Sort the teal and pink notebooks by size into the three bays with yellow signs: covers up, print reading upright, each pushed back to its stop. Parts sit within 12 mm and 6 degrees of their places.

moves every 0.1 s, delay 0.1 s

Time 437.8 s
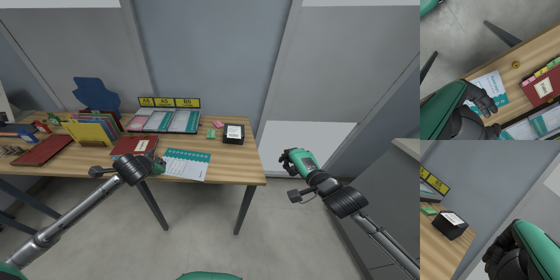C541 R569597339492577564490436576000t521544580i517547624m506544575r490540566l478539560e608583212 L445598346488514598498401514015t515468624i523438625m506438625r490460566l479461559e398585245 E503538

hold
hold
hold
hold
hold
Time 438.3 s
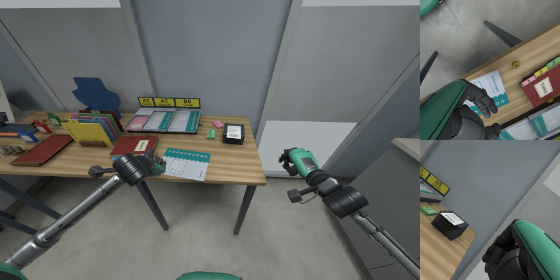C541 R569597339492577564490436576000t521544580i517547624m506544575r490540566l478539560e608583212 L445597346488514598498401514015t515468624i523438625m506438625r490460566l479461559e397585246 E503538

Re507493502
Re515485505
R501499500e519480507
Re519479508
Re518478509
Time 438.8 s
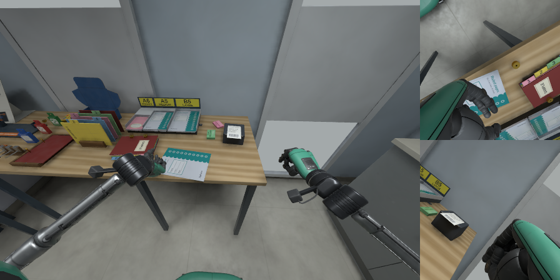C541 R569597339492577564490436576000t521544580i517547624m506544575r490540566l478539560e613578214 L445597346488514598498401514015t515468624i523438625m506438625r490460566l479461559e397585246 E503538

Re517477510
Re517476511
R501499500e516475512
R501499500501500500500e514474513
Re512474514
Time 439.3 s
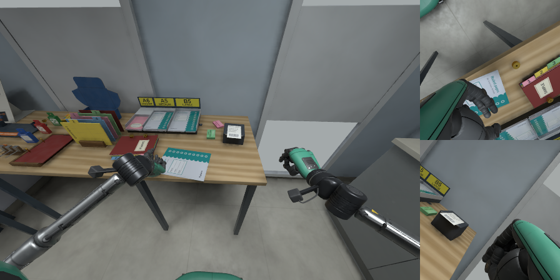C541 R569597339492577563490436576000t521544580i517547624m506544575r490540566l478539560e622566219 L445597346488514598498401514015t515468624i523438625m506438625r490460566l479461559e397585246 E503538

Re511474514
Re509476515
Re508477514
Re506480513
R501499500e504483510
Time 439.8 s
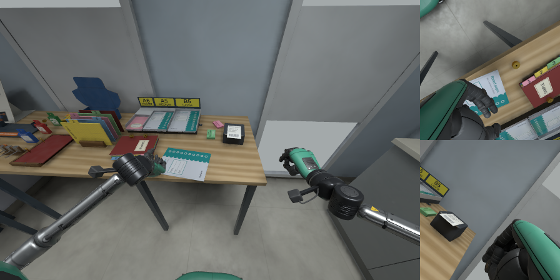C541 R569597339491577564490436576000t521544580i517547624m506544575r490540566l478539560e627553226 L445597346488514598498401514015t515468624i523438625m506438625r490460566l479461559e398585246 E503538

Re503485508
Re502488507
R498500501e501494507 L501501498t500504500i500496500m500496500
R491502504e498508507 L506505494500498500500t500509500i500490500m500491500
R482505508e494523510 L512511489501495500500t500514500i500486500m500486500
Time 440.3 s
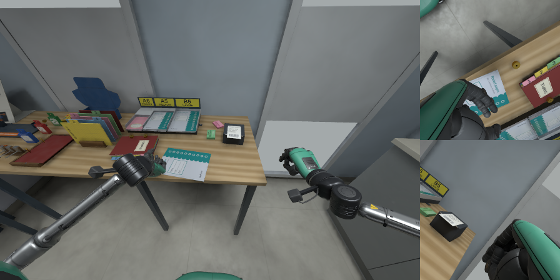C541 R568597340491577564490436576000t521544580i517547624m506544575r490540566l478539560e629546230 L445598345487514598498401514020t515471624i523436625m506436625r490460566l479461559e398585246 E503538

R469510513499500500500 L521519481502491501500t500516500i500484500m500484500
R458512518498500500500 L528526473502488501500
R452513520 L532528469502487500500
R450513521498499499500 L532529469502487500500
R450514520e466538532 L533530471502487501500
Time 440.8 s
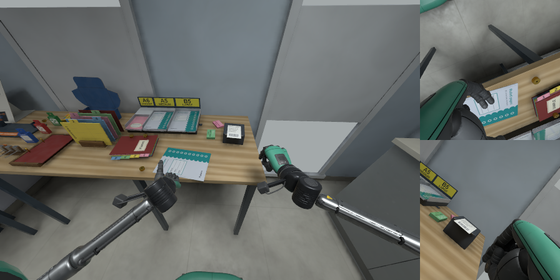C541 R549602348491578562490437577000t521544580i517547624m506544575r490540566l478539560e620566239 L457609333470511595497401511055t515488624i523418625m506418625r490460566l479461559e408594243 E503538

R450513520499499500500e463532532 L534530473502487501500
R451514521499499500500e461528530 L536530478501488500500
R451513521e459524528 L538530483501489500500
R452513520499500500500 L540531489501490501500
R452513520498500500500 L542531494502490501500
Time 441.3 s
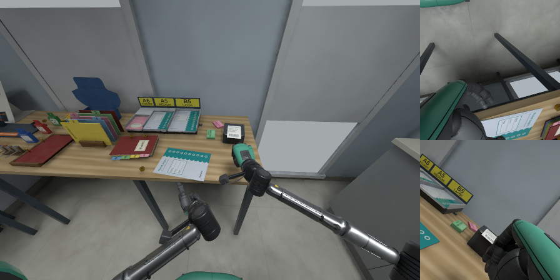C541 R524610359491579560488439578000t521544580i517547624m506544575r490540566l478539560e601583256 L475625321450508586497400507055t515488624i523418625m506418625r490460566l479461559e429603240 E503538

R452514521498499500500 L543532497501491500500
R452514521e454508524 L541530499501492500500
R452513521499499500500e454504523 L533524499501494500500
R452513520e452501521 L522517499500496500500
R454514520499500500500e451498518 L511509499499498499500
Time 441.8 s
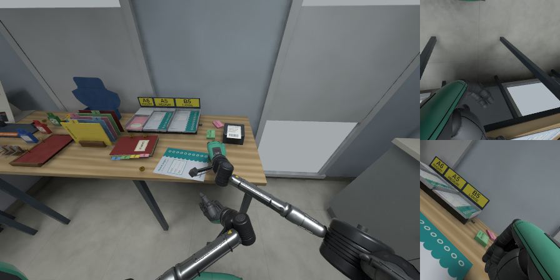C541 R498617369491581557487442580000t521544580i517547624m506544575r490540566l478539560e577589268 L495639319438504578497400504055t515488624i523418625m506418625r490460566l479461559e454604244 E503538

R457517519499500500500e451495515 L504503500
R463521517e454494511 Le499499504
R471523513e460493507 L499500500500500500500
R484520507e476494505 L499500500
R496514502e492496503
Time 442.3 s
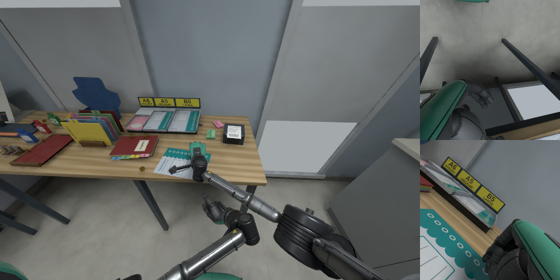C541 R478627378491582556486443581000t521544580i517547624m506544575r490540566l478539560e552586275 L497641319437505577497400504055t515488624i523418625m506418625r490460566l479461559e458603246 E503538

R502509500e500498502
R502506500e501498502
Re501498502
Ri499503501
hold
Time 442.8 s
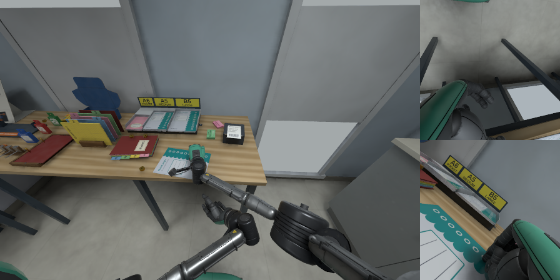C541 R478630378491582557486443581000t521544580i517548624m506544575r490540566l478539560e550585277 L496641319437505577497400504055t515488624i523418625m506418625r490460566l479461559e457603246 E503538

hold
R501502500i500502501
R501504500e501498502
R501505499i500499500e502497503
R502506500i500496499e501497503
Ri501495498e500498501
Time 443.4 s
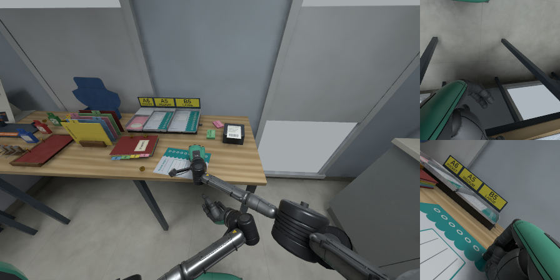C541 R478631378490582557487442581000t521544580i517552626m506544575r490540566l478539560e550584278 L496641319437505577497400504055t515488624i523418625m506418625r490460566l479461559e457603246 E503538

Ri501494498
Ri501495498
Ri501493498
R501505500i501492497
R503501502
R505497506i501493498
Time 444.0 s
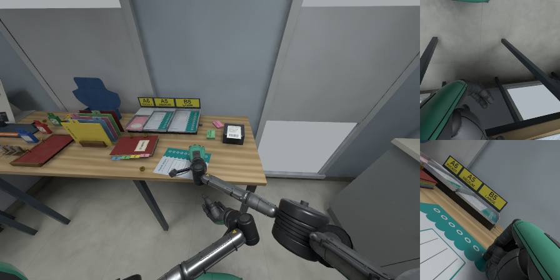C541 R478631378490582557487442581000t521544580i517551625m506544575r490540566l478539560e551584279 L496641320437505577497400504055t515488624i523418625m506418625r490460566l479461559e457603246 E503538

R510495514i501496498
R515496521i501496498
R517498525i500498499
R516500525i499502501e496487511
R511503517i499504502e496488510
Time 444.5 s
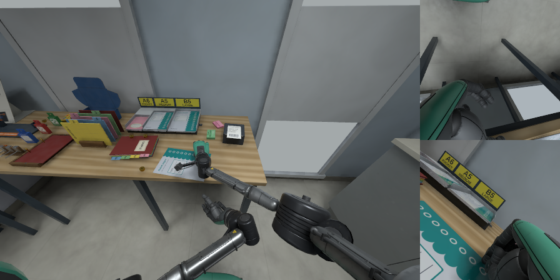C541 R484629385491582556487443581000t521544580i518544622m506544575r490540566l478539560e551581281 L496641319437505577497400504055t515488624i523418625m506418625r490460566l479461559e457603246 E503538

R504506506e497494505
R499504494e502501499
R497502487e509505496
R498501482
R500501480
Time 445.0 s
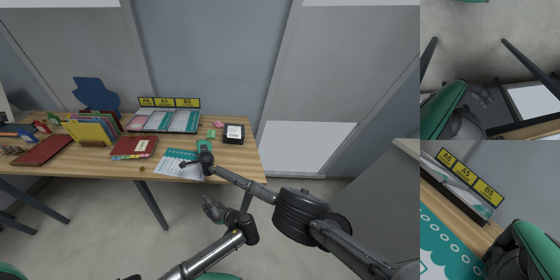C541 R486631387490582556487443581000t521544580i517548625m506544575r490540566l478539560e551579283 L496641319437505577497400504055t515488624i523418625m506418625r490460566l479461559e457603246 E503538

R500500479
R500500479
R500501479i500497499
R500499480
R499493485i501497499
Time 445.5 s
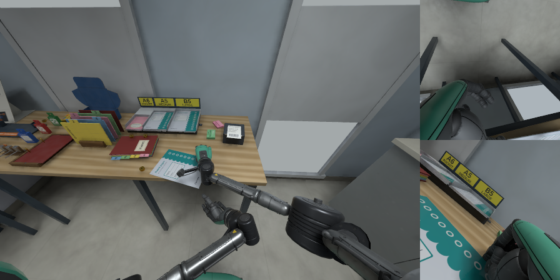C541 R486631377491582556487443581000t521544580i517550625m506544575r490540566l478539560e559583279 L496641319437505577497400504055t515488624i523418625m506418625r490460566l479461559e457603246 E503538

R500487491i501497499
R500490496
R500496499i500501500
hold
hold
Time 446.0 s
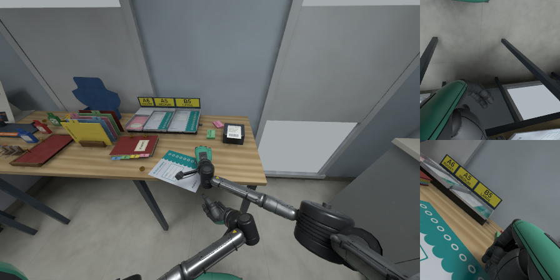C541 R486628372491582556487443581000t521544580i518546624m506544575r490540566l478539560e563584277 L496641319437505577497400504055t515488624i523418625m506418625r490460566l479461559e457603246 E503538

R502492500i499501501e505496503 L498495501500501500500t500495500i500503500m500502500
R505483500e512494504 L494489501t500493500i500505500m500505500
R517473499e524492502 L489483504500502500500
R530470496e536492498 L486482507500503500500t500496500i500505500m500505500
R540473491e544492493 L485487513t500496500i500504500m500504500
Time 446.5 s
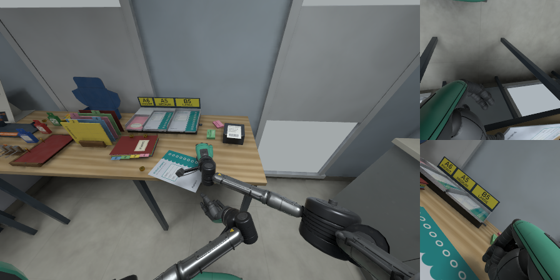C541 R489621372491582556486443581000t521544580i517548625m506544575r490540566l478539560e568582278 L494637320438506578497400505045t515482624i523422625m506422625r490460566l479461559e454604245 E503538

R545480485501501500500e547493487 L485496517i500504500m500504500
R547485482e547493481 L486500519t499496500i500504500m500504500
R548488480502501501500e546491477 L487501518t499496500i500504500m500504500
R547489479 L487500517t500496500i500504500m500504500
R548489479502500500500 L488500515t500496500i500504500m500504500
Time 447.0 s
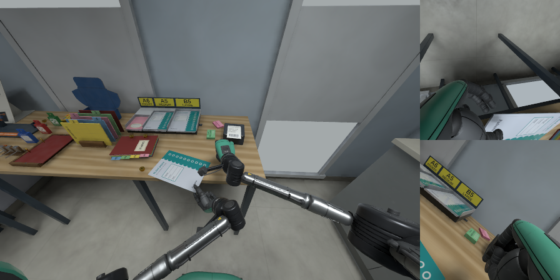C541 R511611364491581558487441580000t521544580i517548625m506544575r490540566l478539560e592578271 L487634328439506579497400505033t515477624i523429625m506428625r490460566l479461559e449604248 E503538

R548489480501501500500 L492500509t500495500i500504500m500504500
R548489480501501500500 Li500504500m500504500
R548488480502501500500e537475470 Lt500495500i500504500m500504500
R548488479e535470469 Lt500496500i500504500m500504500
R548488479501501501500e532468467 Lt500496500i500504500m500504500
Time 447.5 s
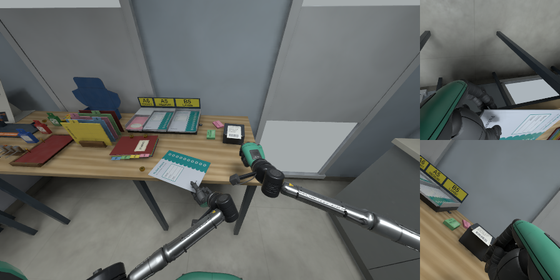C541 R539604353492579561488438578000t521544580i517548625m506544575r490540566l478539560e616566253 L483634333439506579497400504019t515470625i523436625m506435625r490460566l479461559e447603250 E503538

R547488480502501501500e528466465 L500500500t500495500i500504500m500504500
R547489480 Lt500495500i500504500m500504500
R546488481502500500500 Lt500495500i500505500m500504500
R537491484 Lt500495500i500505500m500504500
R526493488 Lt500495500i500505500m500504500
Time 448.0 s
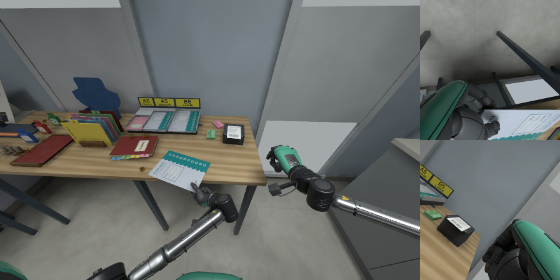C541 R563598343491577563490436576000t521544580i517548625m506544575r490540566l478539560e628548236 L483634333439505579497400504006t515463625i523442625m506442625r490460566l479461559e447603250 E503538

R513497494 Lt500495500i501500500m500505500
R505499498 Lt500498500i500502500m500501500
Lt501490496i499505498m500503498r500500499l500500499
Lt502483492i498510496m500507495r500500497l500500497
Lt502478490i497512495m499510494l501500497
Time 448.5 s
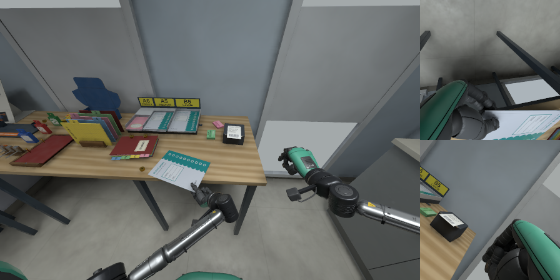C541 R568597340491577563490436576000t521544580i517548625m506544575r490540566l478539560e629544233 L483635333439506579497400505001t515460625i524444626m506443626r490460566l479461559e447603250 E503538

L500497499502500501500t502480491r500500497
L500493499503500503500m499509496r500500497l501499498
L500489498506500505500r500500497l501500498
L500485498508500506500r500500497l500500498
L500483498509501506500r500500497l500500498
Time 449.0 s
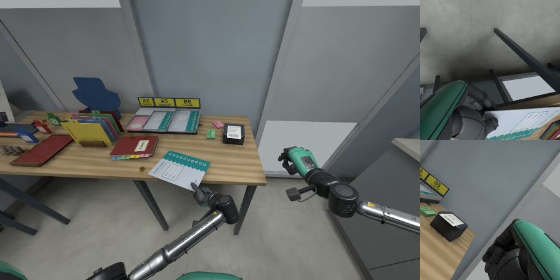C541 R568597340491577563490436576000t521544580i517548625m506544575r490540566l478539560e629544233 L483632332439500579500400500000t515458624i523445625m506444625r490460561l479460555e447603250 E503538

L501483499508503506500
L503484500507505505500r500499498l500499498
L504484502506508504500
L506485504504512502500
L507487506503516501500t503479491r499499499l500499499
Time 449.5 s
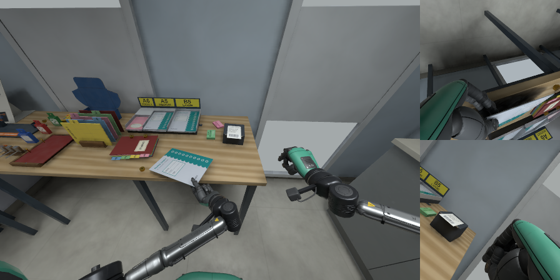C541 R568597340491577563490436576000t521544580i517548625m506544575r490540566l478539560e629544233 L484623332446484582509401487000t515460624i523445625m506445624r491459558l479459552e444603251 E503538

L507487507502518501500
L508487507502519501500
L509487508501519501500r500499499
L509487508501519500500
L509487508502519500500
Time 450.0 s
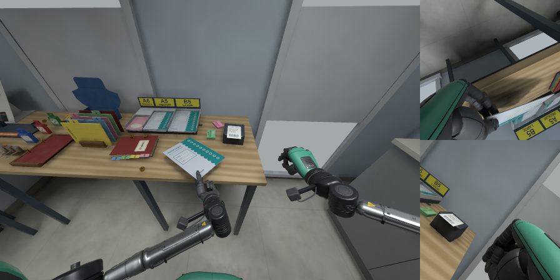C541 R568597340491577563490436576000t521544580i517548625m506544575r490540566l478539560e629544233 L490616336474481595505402482000t515460624i523445625m506445624r490459557l478458551e432601252 E503538

L508487508502519500500
L508488508501519501500
L508487509501519501500
L508487509501519500500
L509487509502519500500
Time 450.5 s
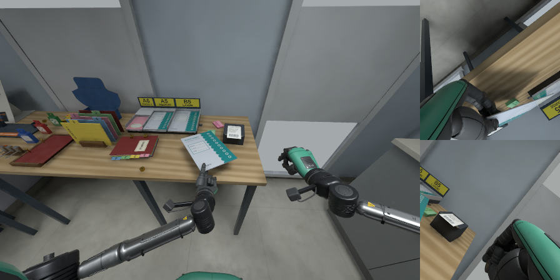C541 R568597340491577563490436576000t521544580i517548625m506544575r490540566l478539560e629544233 L496610341507480598498402480000t515460624i523445625m506445624r490458556l478458551e419596256 E503538

L509487509502520500500
L509488509501520500500
L508488509501519500500
L508488509501518500500
L507490508501515500500
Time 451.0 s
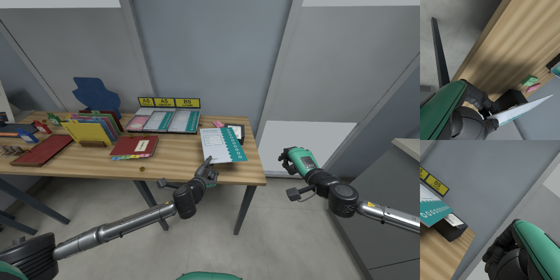C541 R568597340491577563490436576000t521544580i517548625m506544575r490540566l478539560e629544233 L501604345540479589491402480000t515460624i523445625m506445624r490458556l478458551e408587261 E503538

L505492506501511500500
L502496503501506500500
hold
hold
hold
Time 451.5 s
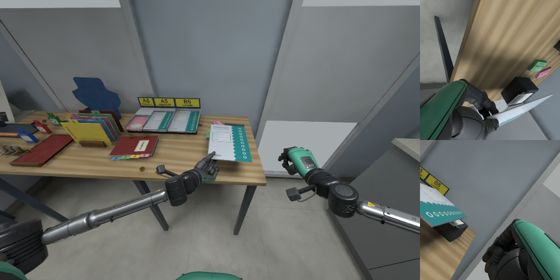C541 R568597340491577563490436576000t521544580i517548625m506544575r490540566l478539560e629544233 L504601347554478581488402481000t515460624i523445625m506445624r490458556l478458551e403581265 E503538

B501502500
B506508500
B513517500
R497500502 L498500502500500499500 B520527500
B526536501
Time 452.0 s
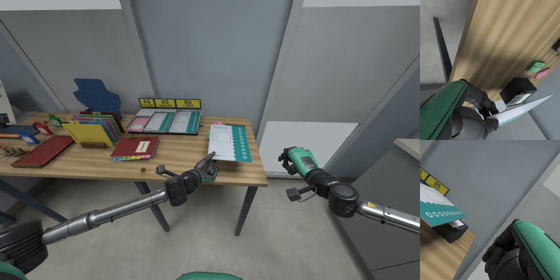C540 R568597341491577564490436576000t521544580i517548625m506544575r490540566l478539560e627544235 L504600348554478581489403481000t515460624i523445625m506445624r490458556l478458551e402581267 E503538

B531543501
B536548500
B539552500
B540554501
B541555501
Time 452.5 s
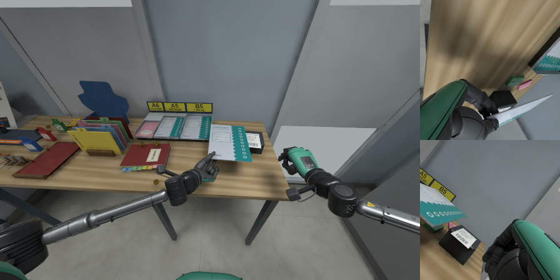C541 R568597340491577563490436576000t521544580i517548625m506544575r490540566l478539560e626544236 L504600347554478581488402481000t515460624i523445625m506445624r490458556l478458551e400581268 E503538

B541555500
B539553500
B536549501
B532543501
Lt502478491m500507497r500499499 B527537500
